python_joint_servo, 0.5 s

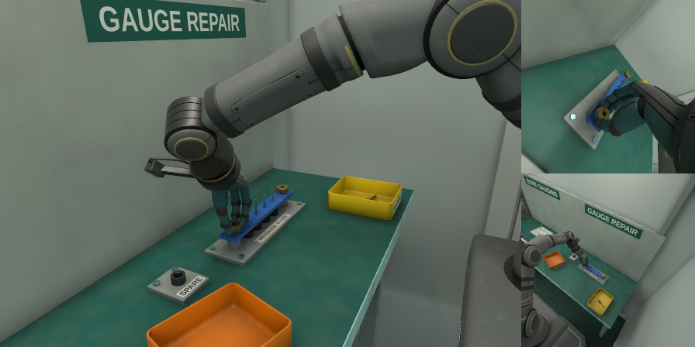R joints -40 44 -21 76 -21 75 115, 523 109 851, 0 1 -100, 9 -100 -1, 18, tips 11 24 104, 20 55 105, 5 54 104. Torso joints 462. Base. Camera 199 552 1142, 48 -80 -35, -86 -51 -3
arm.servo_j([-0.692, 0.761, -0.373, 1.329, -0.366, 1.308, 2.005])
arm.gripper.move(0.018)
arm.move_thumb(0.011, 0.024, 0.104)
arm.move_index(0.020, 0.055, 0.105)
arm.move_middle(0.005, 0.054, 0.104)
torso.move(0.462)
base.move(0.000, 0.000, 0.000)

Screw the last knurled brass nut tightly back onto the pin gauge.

arm.servo_j([-0.601, 0.981, -0.395, 0.952, -0.164, 1.678, 2.267])
arm.gripper.move(0.004)
arm.move_thumb(0.018, 0.041, 0.098)
arm.move_index(0.019, 0.045, 0.102)
arm.move_middle(0.005, 0.048, 0.101)
